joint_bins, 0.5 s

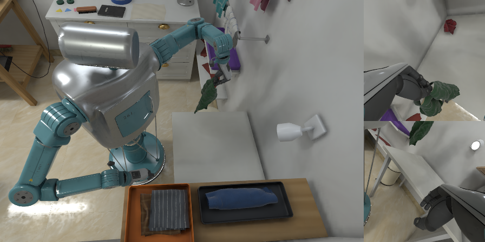R joints 5 56 -38 131 43 -45 -7, 311 -156 92, 5 7 -100, 52 85 9, 32, tips 15 23 124, 21 70 126, 4 71 125. L joints -38 79 66 135 86 -102 56, 305 404 347, -35 -14 -93, -86 -35 37, 0, tips 16 -43 124, 24 -49 125, 4 -46 125. Torso joints 300. Base. Camera 556 -261 1079, -27 43 -86, 77 64 8

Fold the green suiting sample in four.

128 128 128 128 128 128 128 86 128 128 128 128 128 128 128 128 128 128 128 128 128 128 128 128 0 128 128 128 128 128 128 128 128 128 128 128 128 128
